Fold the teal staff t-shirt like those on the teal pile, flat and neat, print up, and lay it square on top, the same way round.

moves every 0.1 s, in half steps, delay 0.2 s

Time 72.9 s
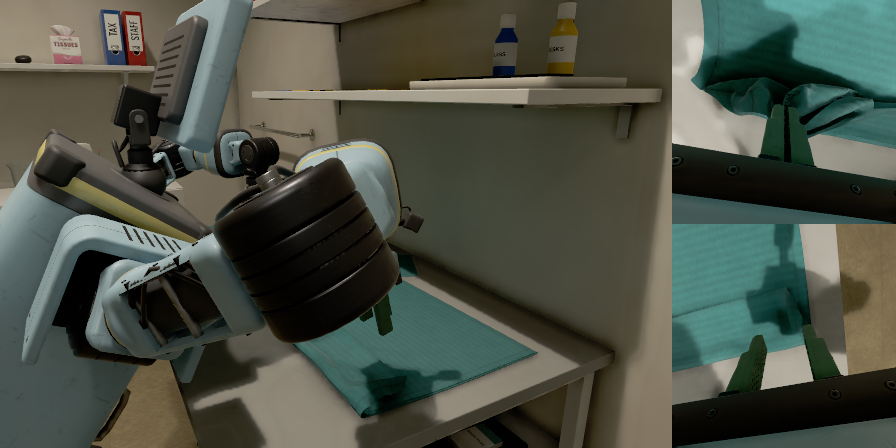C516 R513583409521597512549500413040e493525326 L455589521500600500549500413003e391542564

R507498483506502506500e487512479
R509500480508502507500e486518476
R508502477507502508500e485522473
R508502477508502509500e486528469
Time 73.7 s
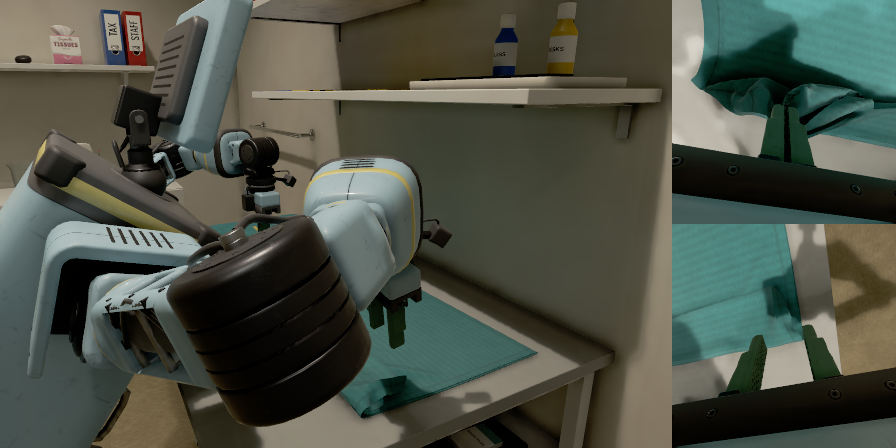C516 R517583401511597522546515412040e488533315 L455589521500600500549500413003e391542564

R502514489522496515500e487554474
R499514497523492516500e493560480
R497514505526488515500e497566485 L500500500
R495516513528486516500e502572489
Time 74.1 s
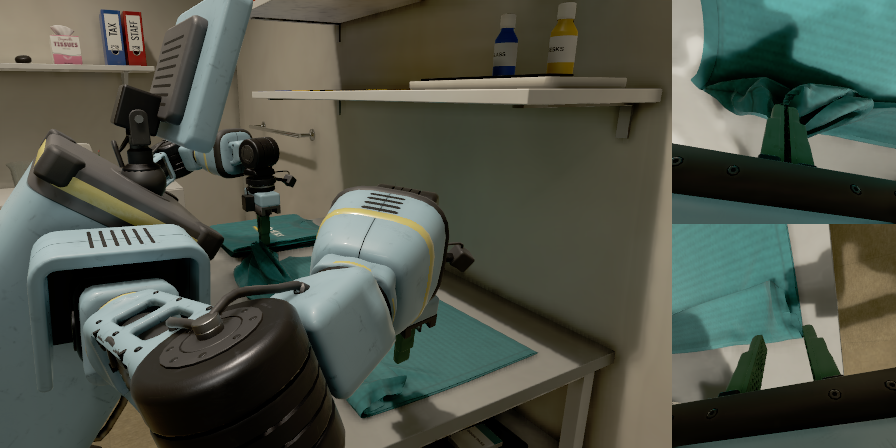C516 R517586397499593536545532417040e484544309 L455589521500600500549500413003e391542564

R492514523530482515500e504570498
R489514531533480514500e510574506 Le500494500
R486510540534476513500e517578514
R483506550535474511500e525570526
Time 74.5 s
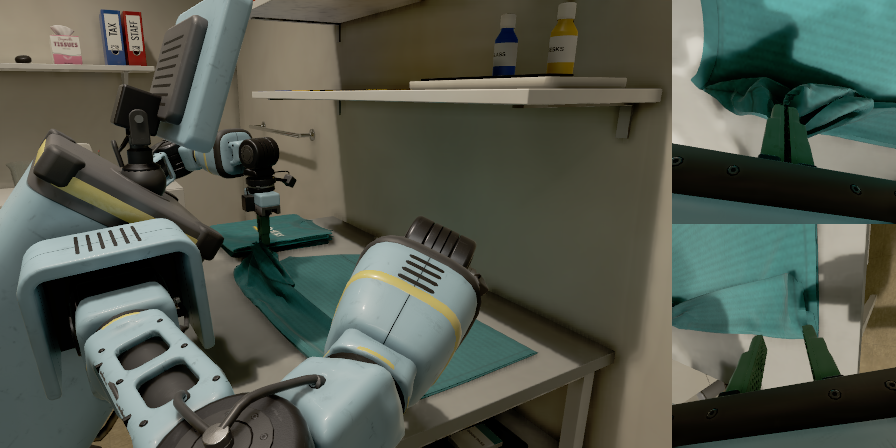C516 R516589400484582554548555432040e485559307 L455589521500600500549500413003e391542564

R479504561535470511500e534566538
R476500567534468508500e537562544
R473494572534466505500e543554554
R472492576533466503500e544546560
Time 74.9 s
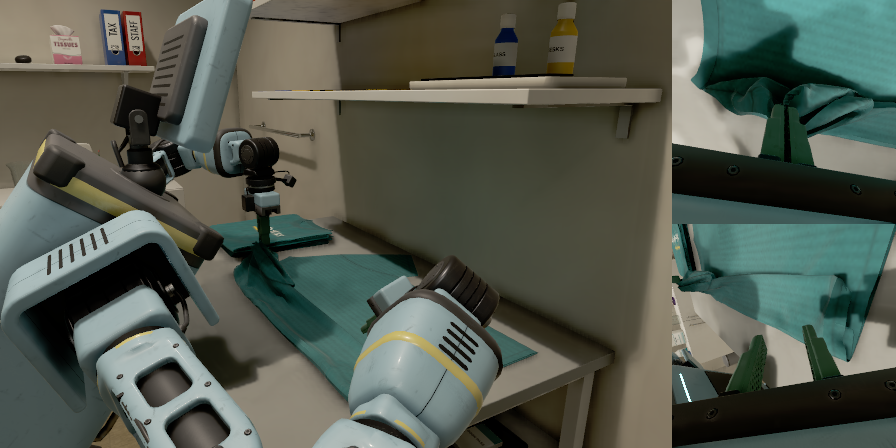C516 R512591411464563568553574459040e490576312 L455589521500600500549500413003e390540563

R476488583533468498500e546538568
R481488590533470491500e549530576
R484486597532472484500e550522586
R485486602531474478500e549508588
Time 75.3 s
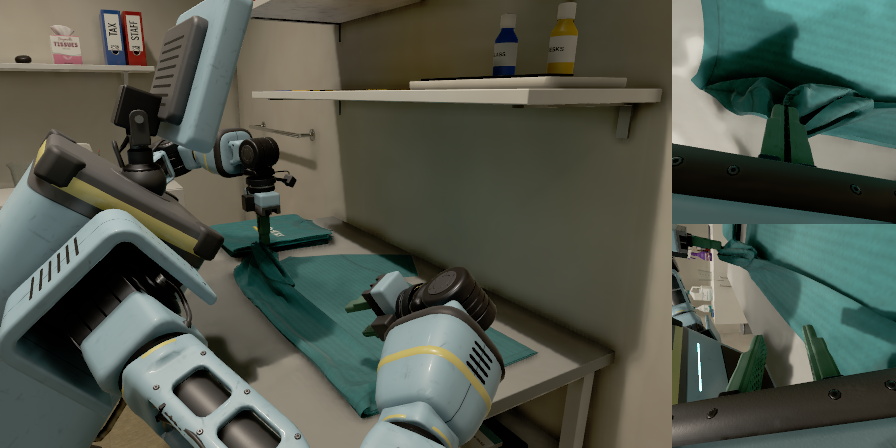C516 R507589428445544570558581494040e500586325 L455589521500600500549500413003e390540563

R483486606529474473500e547496591
R478486603526476471500e541486593
R473486600524476470500e536478590
R470490593522476469500e531470587
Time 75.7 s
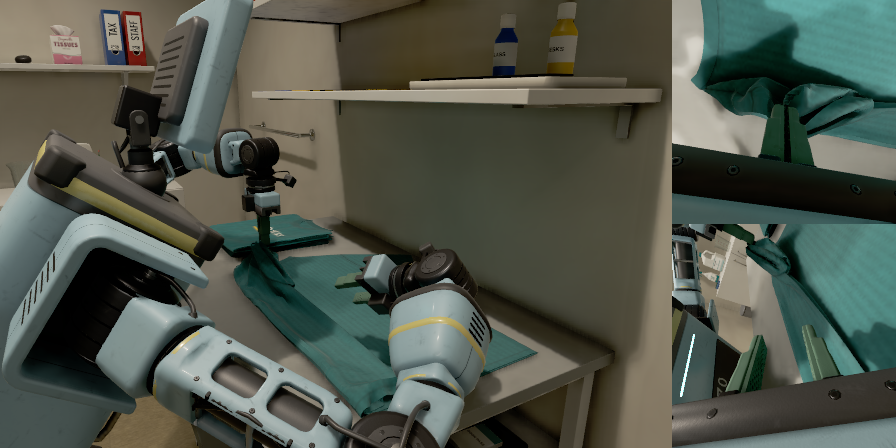C516 R503586450436538567567569526040e511589345 L455589521500600500549500413003e391541563

R466492587520478470500e526464584
R465492581517478471500e519458580
R464494574513478469500e514456577
R464496567513480469500e509454569
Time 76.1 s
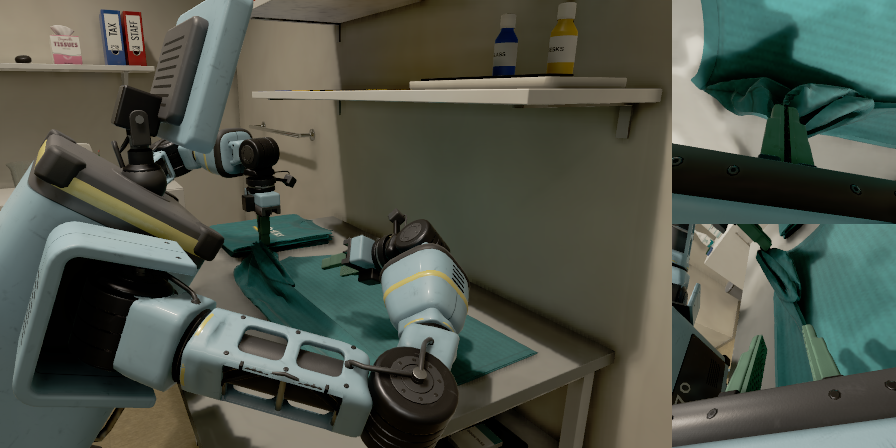C516 R496583471432542561573547550040e517582365 L455589521500600500549500413003e391541563

R466500559512482470500e505456560
R470502552510484471500e501456554
R474502545508486474500e499458550
R478502538506486478500e496462544
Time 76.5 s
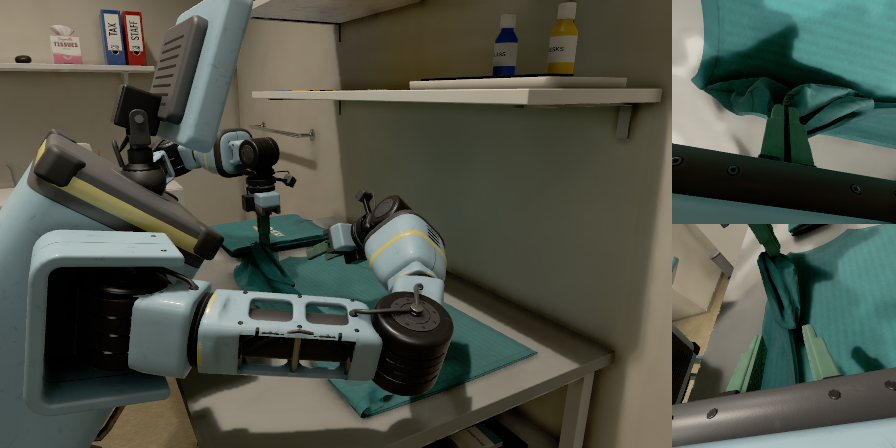C516 R488583486434551554572524565040e520572381 L455589521500600500549500413003e390540563

R482504531505488480500e495466536
R485502526505490482500e495472529
R491502520503492486500e495478520
R492502514503494490500e497482514
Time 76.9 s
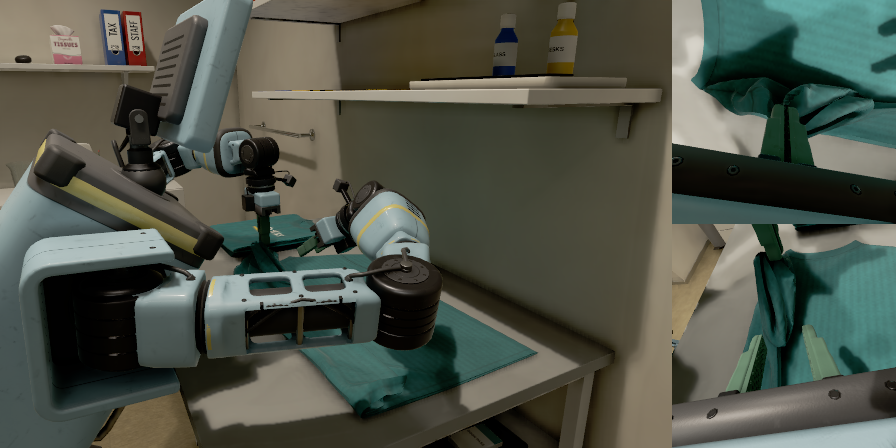C516 R483583495438560550567508574040e519564392 L455589521500600500549500413003e390540563

R495502509501496494500
hold
R500500500501500498500
R500500500
